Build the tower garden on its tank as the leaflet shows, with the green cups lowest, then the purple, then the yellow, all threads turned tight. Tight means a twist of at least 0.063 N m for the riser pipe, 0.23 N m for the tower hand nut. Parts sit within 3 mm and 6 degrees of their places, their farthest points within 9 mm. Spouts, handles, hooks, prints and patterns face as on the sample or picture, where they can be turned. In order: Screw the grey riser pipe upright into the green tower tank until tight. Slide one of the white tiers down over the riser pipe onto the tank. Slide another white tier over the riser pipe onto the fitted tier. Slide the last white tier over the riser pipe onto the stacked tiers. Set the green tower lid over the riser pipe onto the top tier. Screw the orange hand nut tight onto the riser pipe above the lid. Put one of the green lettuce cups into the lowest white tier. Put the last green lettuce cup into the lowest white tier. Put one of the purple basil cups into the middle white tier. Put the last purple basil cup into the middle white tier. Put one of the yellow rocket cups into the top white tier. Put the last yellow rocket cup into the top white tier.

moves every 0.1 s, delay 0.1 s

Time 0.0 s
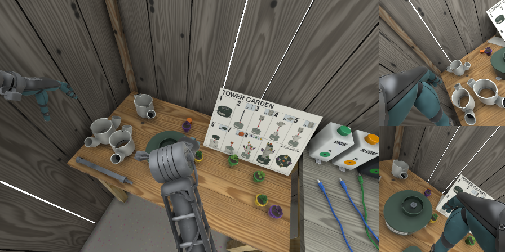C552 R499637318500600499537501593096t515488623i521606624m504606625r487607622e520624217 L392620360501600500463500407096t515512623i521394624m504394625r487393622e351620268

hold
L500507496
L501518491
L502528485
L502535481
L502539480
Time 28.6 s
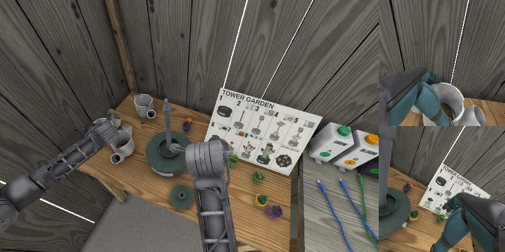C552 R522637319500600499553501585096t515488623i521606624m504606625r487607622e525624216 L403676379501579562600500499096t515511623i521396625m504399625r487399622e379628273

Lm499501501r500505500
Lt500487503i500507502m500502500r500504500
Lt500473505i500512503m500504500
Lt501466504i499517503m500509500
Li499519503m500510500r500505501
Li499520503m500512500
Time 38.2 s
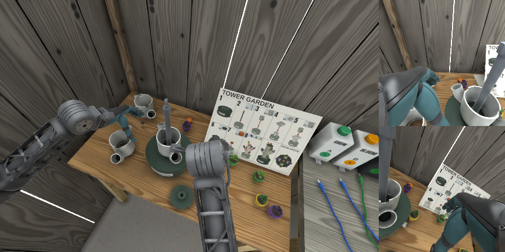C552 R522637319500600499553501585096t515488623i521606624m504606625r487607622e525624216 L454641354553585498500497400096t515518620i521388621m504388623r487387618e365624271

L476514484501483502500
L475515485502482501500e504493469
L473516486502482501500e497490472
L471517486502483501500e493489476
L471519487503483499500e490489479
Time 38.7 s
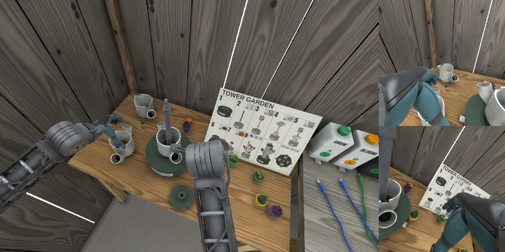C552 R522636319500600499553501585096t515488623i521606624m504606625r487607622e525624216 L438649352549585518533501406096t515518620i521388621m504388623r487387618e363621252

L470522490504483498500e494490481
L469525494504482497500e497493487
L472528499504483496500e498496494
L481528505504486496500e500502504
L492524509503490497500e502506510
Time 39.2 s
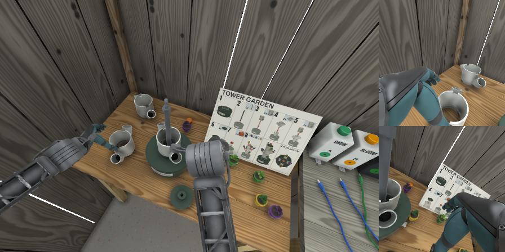C552 R522636319500600499553501585096t515488623i521606624m504606625r487607622e525624216 L422662354547581537561501420096t515518620i521388621m504388623r487387618e357617246

L499514507502494498500e502505509
Le501501503
hold
hold
L506512509
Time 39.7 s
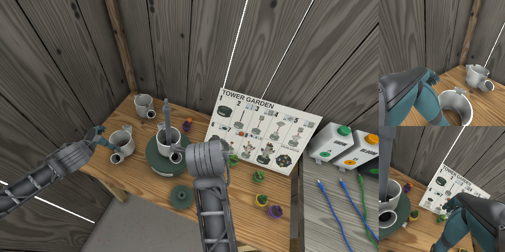C552 R522637319500600499553501585096t515488623i521606624m504606625r487607622e525624216 L422667357546578541566500425096t515518620i521388621m504388623r487387618e359618248

L512523517
L512521516e505509520
L508514510e499505515
hold
L502502501
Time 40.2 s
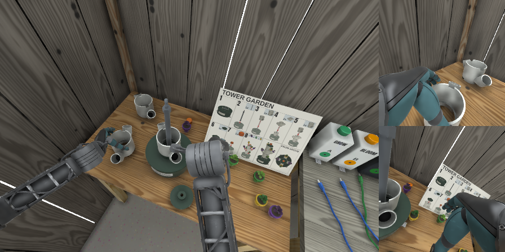C552 R522637319500600499553501585096t515488623i521606624m504606625r487607622e525624216 L428676361546579541566500425096t515518620i521388621m504388623r487387618e364622254

hold
hold
L499500500t500496502i500506503m500506502r500505503
Lt500495502
L500501500t500496503i500506503m500505502r500505503
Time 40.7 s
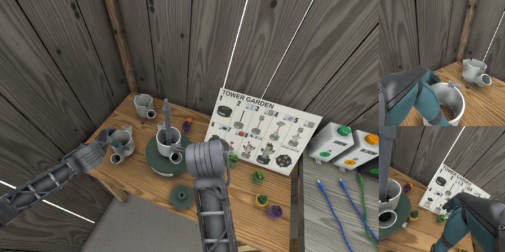C552 R522637319500600499553501585096t515488623i521606624m504606625r487607622e525624216 L428676361546579541566500425096t515515621i521392623m504393624r488391621e364622254

Lt500497502i500504502m500504501r500506501
Lt500497501i500504501m500506500r500506500
Lt500495502
Lm500505500r500505500
Lm500501501r500505500
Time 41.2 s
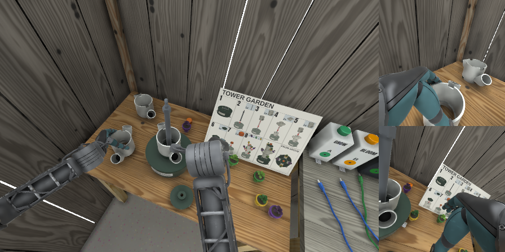C552 R522637319500600499553501585096t515488623i521606624m504606625r487607622e525624216 L428676361546579541566500425096t515511623i521397625m504399625r488398621e364622254

Lt500485503i500508502m500504501r500506500
Lt500474504i500514503m500508501
Lt500465502i500520503m500511500
Lt500468502m500512500r500505501
Lr500506501
Li499520503
L500498500i499519503
L501484501500501501500
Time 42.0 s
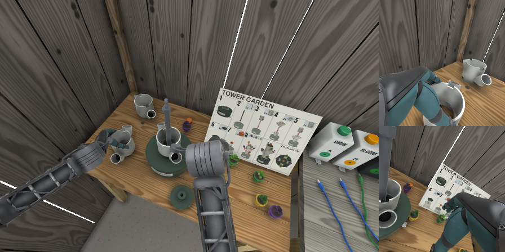C552 R522637319500600499553501585096t515488623i521606624m504606625r487607622e525624216 L428676361546579541566500425092t516506624i521399625m504399625r487404622e364622254

L502468504500502501500
L506456510500504502500e488499509
L510451514500506503500e487501517
L514449516500507503500e490502522
L516450516500508503500e492503526
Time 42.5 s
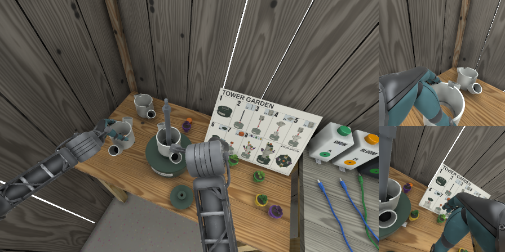C552 R522637319500600499553501585096t515488623i521606624m504606625r487607622e525624216 L432659364546580539562503422092t516506624i521399625m503399625r487404622e362622259

L517451515500509502500e493503529
L518451514499510502500e494502532
L520451513499511502500t498470502m501512500r501505500e496501535
L521452512499512502500e497500537
L521452510499513502500e499499539
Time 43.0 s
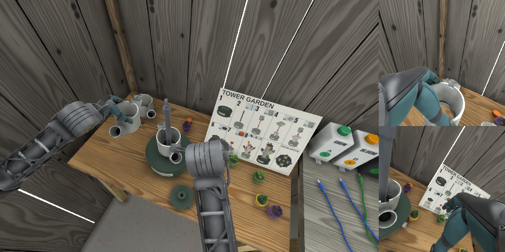C552 R522636319500600499553500585096t515488623i521606624m504606625r487607622e525624216 L444631368549581532547506412092t516506624i521399625m504399625r487404622e364623276

L522451508499514501500e501498541
L523452507499515500500e503496542
L524453506499515499500e506494544
L525453504499516499500e509491545
L526453503499516499500t501470502e513489545
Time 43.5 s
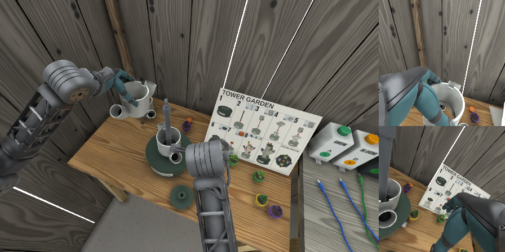C552 R522637319500600499553501585096t515488623i521606624m504606625r487607622e525624216 L458603367554583515519505402092t514506624i521399625m504400625r487404621e376620301

L527454501498516498500e516486545
L528455500498517498500
L529456498499518498500
L530457496499517497500
L534462492499517496500
